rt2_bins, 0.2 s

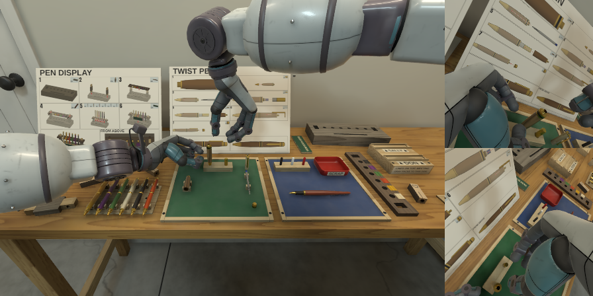R 798 -3 136, 2 37 -93, 15 -92 -36, 22, tips 21 37 153, 34 79 155, 9 80 154. L 808 61 45, 7 -91 -40, -99 -13 10, 13, tips 24 -34 134, 26 -81 136, 8 -54 93. Base. Head 0 32. Camera 268 0 420, 85 0 -53, 0 -100 0

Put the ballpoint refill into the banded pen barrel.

0 126 120 131 128 128 128 206 128 128 128 128 128 128 128 128 128 128 128 128 128 128 128 226 128 128 128 128 128 128 128 128 128 128 128 128 128 128
